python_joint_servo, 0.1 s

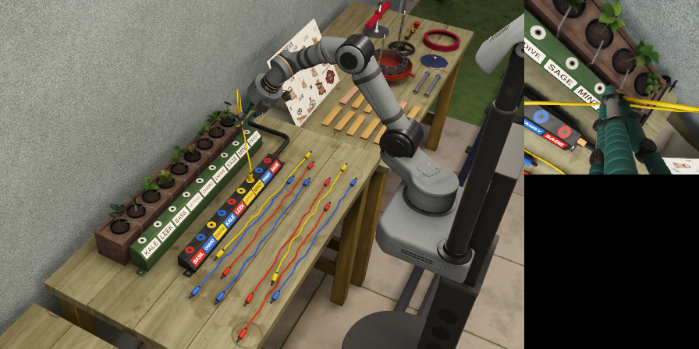R joints 32 -32 31 94 -4 30 -100, 728 -71 178, 49 3 -87, 87 -1 49, 16. Torso joints 754. Base. Camera -121 1398 1417, 35 -67 -66, -87 -49 3
arm.servo_j([0.552, -0.558, 0.543, 1.632, -0.075, 0.530, -1.749])
arm.gripper.move(0.016)
torso.move(0.754)
base.move(0.000, 0.000, 0.000)

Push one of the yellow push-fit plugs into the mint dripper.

arm.servo_j([0.564, -0.574, 0.609, 1.662, -0.035, 0.413, -1.724])
arm.gripper.move(0.006)
